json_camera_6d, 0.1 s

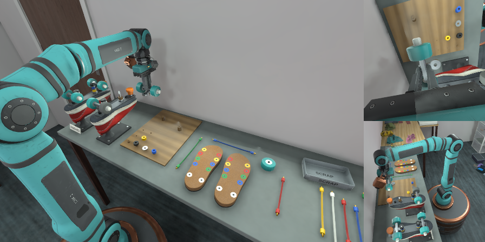R -172 -172 896, 5 81 59, -51 53 -68, 13. Camera 1413, -5 -81 -59
{"arm": {"position": [-0.172, -0.172, 0.896], "rotation": [0.857, 0.270, -0.438, -0.513, 0.525, -0.679], "gripper": 0.013}}

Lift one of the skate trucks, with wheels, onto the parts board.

{"arm": {"position": [-0.108, -0.141, 0.898], "rotation": [0.857, 0.264, -0.443, -0.513, 0.526, -0.679], "gripper": 0.000}}
